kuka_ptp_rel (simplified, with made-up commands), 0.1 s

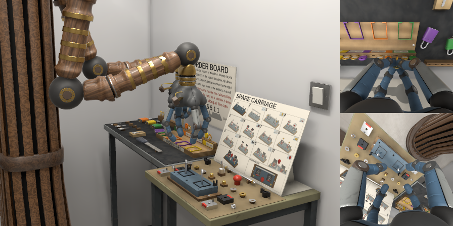R joints 13 -19 -1 130 0 -111 -97, 374 -304 184, 0 0 -100, 10 100 0, 78, tips 0 -49 179, 49 0 179, 0 48 179, -48 0 179. L joints -1 13 -2 87 0 -97 -42, 657 212 118, 6 0 -100, -70 71 -4, 2, tips 0 11 178, 11 0 177, 0 -11 178, -11 -1 179. Torso joints 679. Base. Camera -354 -1538 598, 46 86 -23, 88 -47 0

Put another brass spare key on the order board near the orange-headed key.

R: GRIP(78.4)
L: PTP_REL {A1 0.00, A2 -0.20, A3 -0.03, A4 -0.44, A5 -0.13, A6 0.89, A7 0.01}
L: GRIP(0.0)
L: SET_index({index_x 1.0, index_y -1.0, index_z 0.0})
L: SET_ring({ring_x 0.0, ring_y 1.2, ring_z 0.0})
